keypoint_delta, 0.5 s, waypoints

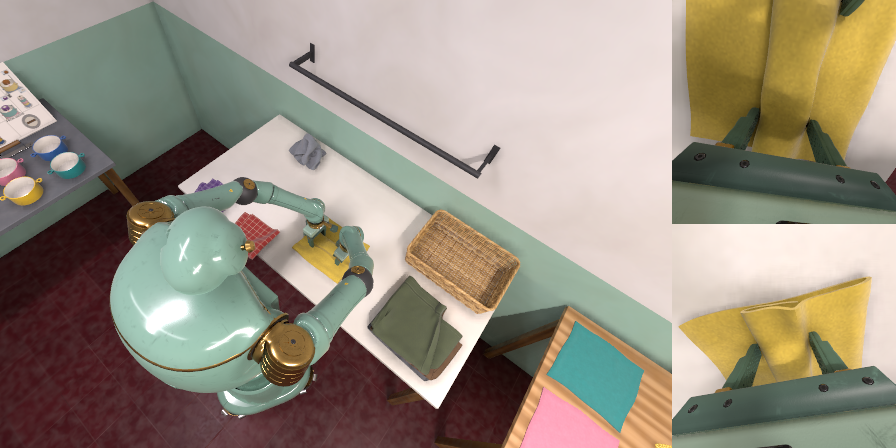R 104 1267 597, -7 99 8, -64 1 -77, 68. L -6 1268 680, 7 100 -7, -64 -1 -77, 68. Base. Camera 1288, 5 86 51, 100 -6 0

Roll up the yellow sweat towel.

R496501494488500488508499511 L495501494509499511490499487 B500500500
